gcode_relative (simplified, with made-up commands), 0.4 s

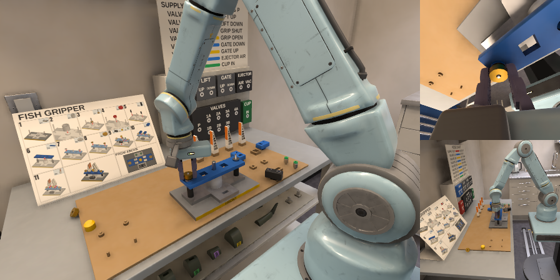R 446 105 103, 0 0 -100, -47 -88 0, 23. Base. Camera -29 343 410, 76 -53 -37, -59 -80 -6

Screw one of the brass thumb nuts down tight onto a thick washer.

G91 G1 X5.6 Y-8.8 Z0.8 A-0.4 B-0.1 C-51.6 S18.1
